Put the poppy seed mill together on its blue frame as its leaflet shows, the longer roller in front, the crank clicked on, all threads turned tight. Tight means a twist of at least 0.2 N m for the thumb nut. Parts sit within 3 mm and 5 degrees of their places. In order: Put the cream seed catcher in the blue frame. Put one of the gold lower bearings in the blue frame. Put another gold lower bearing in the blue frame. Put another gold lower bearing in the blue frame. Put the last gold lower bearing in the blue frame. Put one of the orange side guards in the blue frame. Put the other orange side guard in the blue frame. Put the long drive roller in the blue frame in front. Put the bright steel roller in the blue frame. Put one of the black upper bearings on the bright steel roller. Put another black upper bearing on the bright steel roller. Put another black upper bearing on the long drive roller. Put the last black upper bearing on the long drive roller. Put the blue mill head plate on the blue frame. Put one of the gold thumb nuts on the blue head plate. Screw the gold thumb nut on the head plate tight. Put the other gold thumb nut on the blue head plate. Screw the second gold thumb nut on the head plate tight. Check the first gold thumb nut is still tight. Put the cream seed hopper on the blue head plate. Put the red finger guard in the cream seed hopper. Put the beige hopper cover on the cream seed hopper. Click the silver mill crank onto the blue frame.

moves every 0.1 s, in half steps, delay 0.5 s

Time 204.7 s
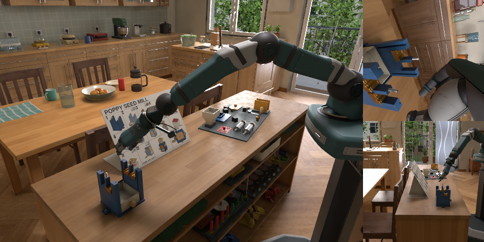C525 R450621447461581543428502431018t516523625i515569626m506543575e566532454

R534456611495522495500
R538480628493526495500
R539492632492528497500
R539496632492528497500
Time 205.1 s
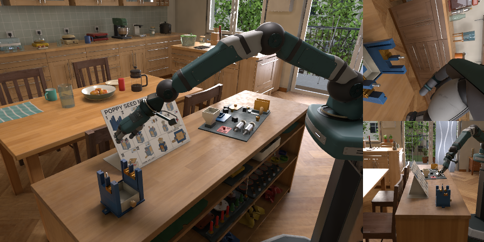C525 R451607450462582543426501433021t515522625i515572626m506543575e569525455

R539498632492528497500
R539500632492530497500
R539498634492530497500
R543500633492530497500
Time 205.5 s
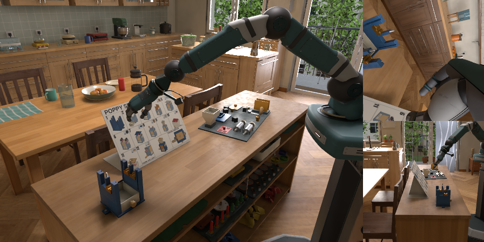C525 R459599474471585545416500446021t515521625i515572626m506543575e575514463

R545500631492530499500
R550500630492530499500
R554498630492530499500
R560498627492530499500
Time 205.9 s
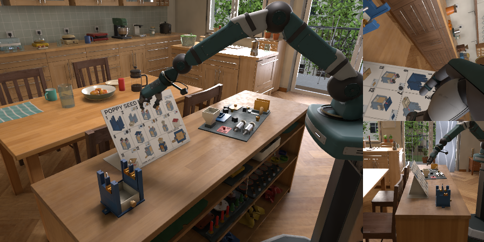C525 R468599502483588544406498466021t515521625i515572626m506543575e579510474

R567500624492530499500
R571500620492530501500
R575498619492530501500
R580498615492530501500
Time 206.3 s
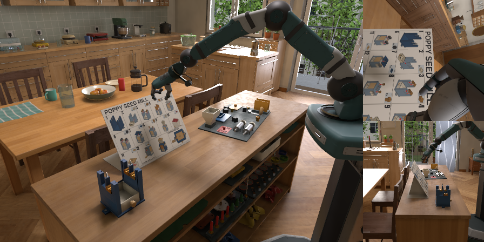C525 R479599529494591541401498489021t515521625i515572626m506543575e583509484

R584498610492530501500
R591500607494530501500
R595500603494530501500
R600498598492532501500
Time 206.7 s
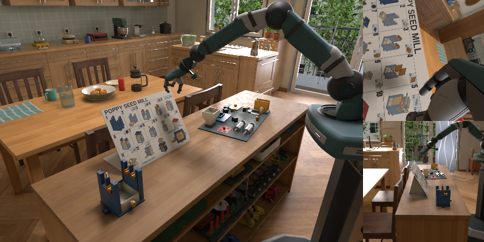C525 R494599555502594535401498512021t515521625i515572626m506543575e588509494

R605498594492532503500
R607500589494532503500
R612500583494530503500
R615500580494530503500
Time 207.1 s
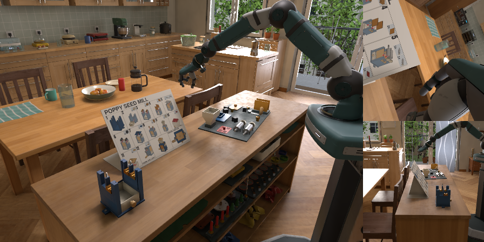C525 R512599578509596528406498535021t515521625i515572626m506543575e595509503

R617500576494530503500
R622500570494532503500
R624498567494532503500
R627498561494532503500
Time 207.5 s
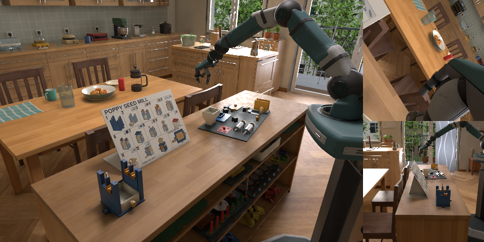C525 R535599597512597519418499557021t515521625i515572626m506543575e603508511

R630500555496532503500
R631500547496532503500
R634500542493532505500
R636500538495532505500
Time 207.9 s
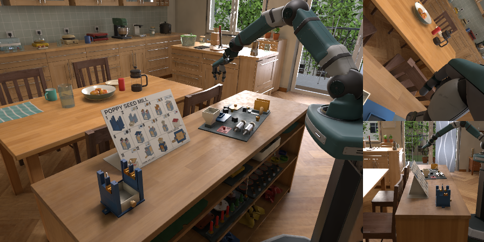C525 R560599612513598511434500575021t515521625i515572626m506543575e612508517

R637500532495532505500
R638498524495532505500
R639498518495532505500
R642500510495532505500
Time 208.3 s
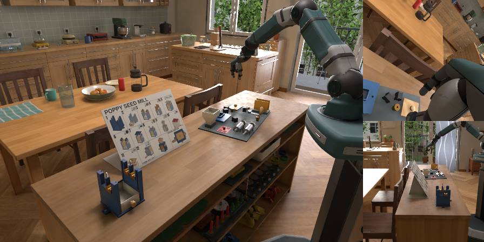C525 R588599623511599503454502589021t515521625i515572626m506543575e623508521

R641500504495532505500
R641500498497534506500
R640498494497534506500
R641498488497532506500
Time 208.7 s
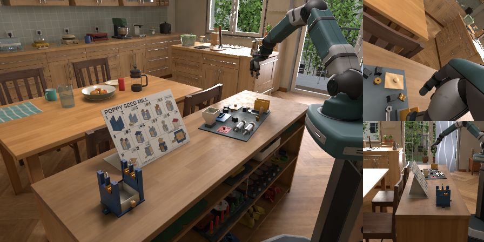C525 R617599629507600497477504597021t515521625i515572626m506543575e634507524

R639500484497532506500
R640500482497532506500
R640500482497532506500
R640500482497532506500
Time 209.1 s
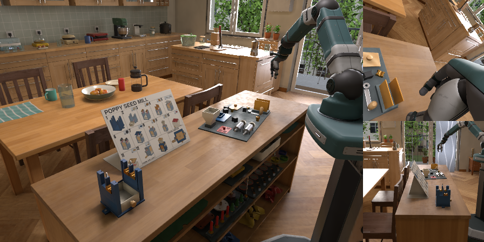C525 R647599629501600493503507600021t515521625i515572626m506543575e645507524

R640500482497532506500
R632500481499530506500
R619500481499528506500
R593500486499522504500
